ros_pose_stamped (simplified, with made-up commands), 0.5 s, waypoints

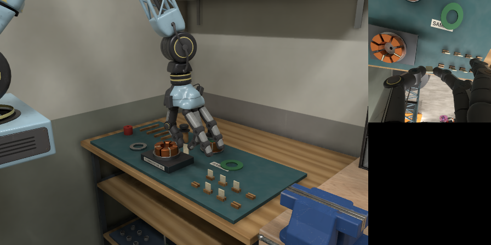R 548 -107 127, 2 -6 -100, 21 -98 6, 15, tips 0 -21 176, 30 102 173, 0 18 178, -30 103 172. Camera -25 -826 497, 59 74 -32, 78 -63 -3
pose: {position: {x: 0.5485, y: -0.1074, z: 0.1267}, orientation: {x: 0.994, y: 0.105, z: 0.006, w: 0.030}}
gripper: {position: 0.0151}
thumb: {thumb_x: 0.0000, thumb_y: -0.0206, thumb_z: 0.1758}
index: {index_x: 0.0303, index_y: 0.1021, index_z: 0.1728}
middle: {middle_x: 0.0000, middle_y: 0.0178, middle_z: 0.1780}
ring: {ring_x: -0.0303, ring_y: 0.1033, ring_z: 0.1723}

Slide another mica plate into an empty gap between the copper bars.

pose: {position: {x: 0.5753, y: -0.0148, z: 0.1285}, orientation: {x: 0.976, y: 0.217, z: 0.006, w: 0.030}}
gripper: {position: 0.0004}
thumb: {thumb_x: 0.0000, thumb_y: -0.0146, thumb_z: 0.1738}
index: {index_x: 0.0303, index_y: 0.0946, index_z: 0.1761}
middle: {middle_x: 0.0000, middle_y: 0.0089, middle_z: 0.1750}
ring: {ring_x: -0.0303, ring_y: 0.0947, ring_z: 0.1765}
